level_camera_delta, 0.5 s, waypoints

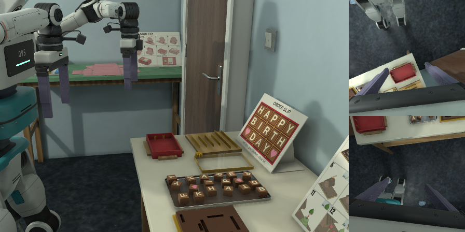R -339 314 985, 0 100 0, -6 0 -100, 128. L -158 316 1299, 1 100 0, 6 0 100, 128. Base. Camera 562, 0 33 95, 100 -2 0

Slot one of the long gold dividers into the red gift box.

R504501500500500501500 L504502500500500501500 B611503525
